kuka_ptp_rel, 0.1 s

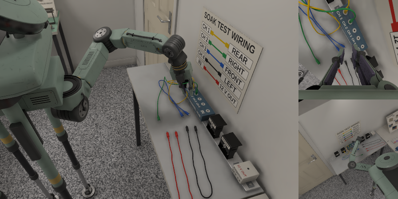R joints -62 109 73 111 -97 -86 67, 734 18 155, 35 1 -94, 81 -51 30, 22. Torso joints 576. Base. Camera 374 -657 756, 19 73 -66, 97 -26 -1

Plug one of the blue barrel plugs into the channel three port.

PTP_REL {A1 3.09, A2 0.39, A3 1.13, A4 -3.86, A5 -2.97, A6 -2.97, A7 -5.97}
